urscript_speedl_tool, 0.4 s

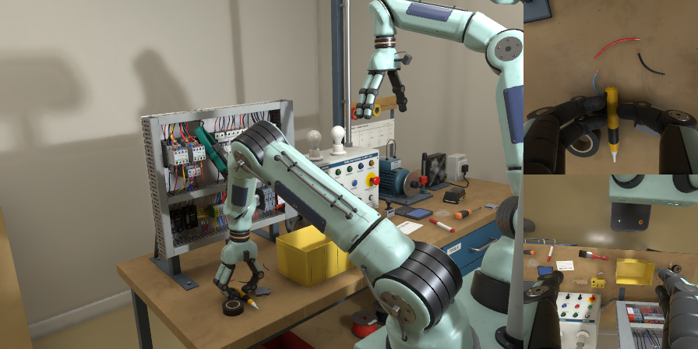R 363 145 1287, 0 100 0, -80 0 -59, 152, tips 0 -92 177, 15 90 178, -15 90 178. L -106 663 1147, -7 100 -5, 84 8 54, 14, tips 0 20 157, 15 -17 160, -15 -17 159. Camera 669, -1 25 97, 100 6 0

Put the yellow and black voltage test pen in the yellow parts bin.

speedl(in_tool([0.000, 0.000, 0.000, 0.00, 0.00, 0.00]), a=5) # right
rq_move(0) # right
set_thumb([0.000, 0.000, 0.000]) # right
set_index([0.000, 0.000, 0.000]) # right
set_middle([0.000, 0.000, 0.000]) # right
speedl(in_tool([-0.002, 0.020, -0.095, 0.00, -0.01, -0.09]), a=5) # left
rq_move(238) # left
set_thumb([0.000, 0.000, 0.000]) # left
set_index([0.000, 0.003, -0.002]) # left
set_middle([0.000, 0.002, 0.000]) # left
